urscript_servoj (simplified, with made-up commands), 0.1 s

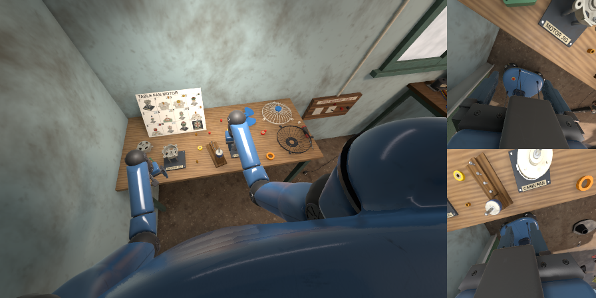R joints 4 16 94 0 -110 11, 524 -246 1020, 0 0 -100, -25 -97 0, 36. L joints -3 12 91 0 -103 13, 509 189 972, 0 0 -100, 17 -99 0, 94. Torso joints 845. Base. Camera 96 -25 1757, 50 -19 -84, -35 -94 0
right: servoj([0.0660, 0.2741, 1.6455, -0.0029, -1.9216, 0.1905])
right: rq_move(156)
left: servoj([-0.0600, 0.2070, 1.5845, 0.0036, -1.7891, 0.2295])
left: rq_move(0)
set_torso([0.845])
set_base([0.000, 0.000, 0.0000])

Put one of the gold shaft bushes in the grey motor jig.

right: servoj([0.0018, 0.2974, 1.6003, 0.0066, -1.8972, 0.3014])
left: servoj([-0.0025, 0.1134, 1.6076, 0.0029, -1.7191, 0.2153])
set_base([0.000, 0.000, 0.0001])
